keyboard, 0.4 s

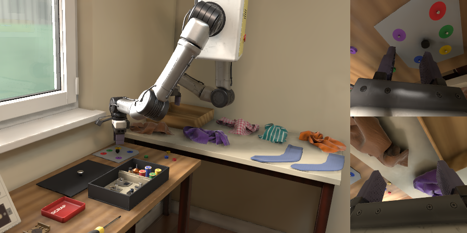R -4 440 1904, -1 100 0, 79 1 61, 94. L -235 551 1560, 0 100 -1, -32 1 95, 46. Base. Camera 638, 2 26 97, 100 -6 0

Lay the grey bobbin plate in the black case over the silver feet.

L> a1 f33 w33 e4
